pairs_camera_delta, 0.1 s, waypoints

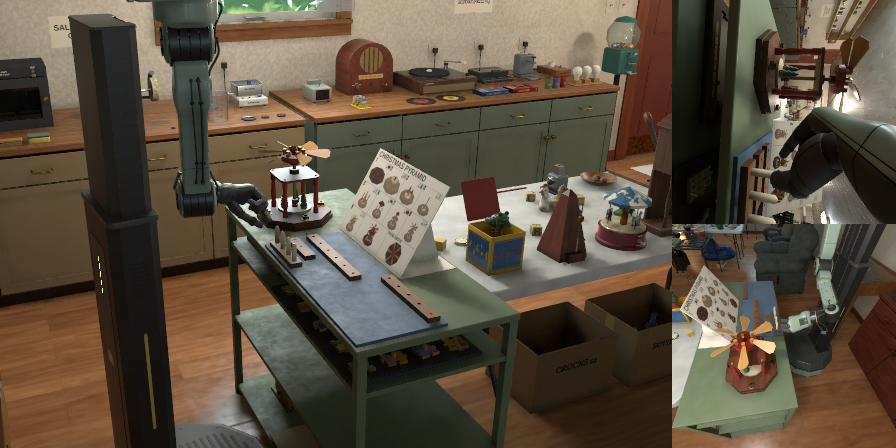R -229 -12 2338, 73 67 -12, 53 -44 73, 12, tips 19 34 149, 21 79 150, 8 52 90, -13 48 79. Base. Camera 1772, 1 -92 -38

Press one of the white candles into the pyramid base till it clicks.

position x=+18 y=+23 z=-5 rotation rx=-1.6 ry=-1.2 rz=-2.6 grip=+1 thumb thumb_x=+0 thumb_y=+0 thumb_z=+0 index index_x=+0 index_y=-1 index_z=+0 middle middle_x=+0 middle_y=+0 middle_z=-1 ring ring_x=+0 ring_y=+0 ring_z=+0 | base forward=+0 left=+0 turn_left=+0.0
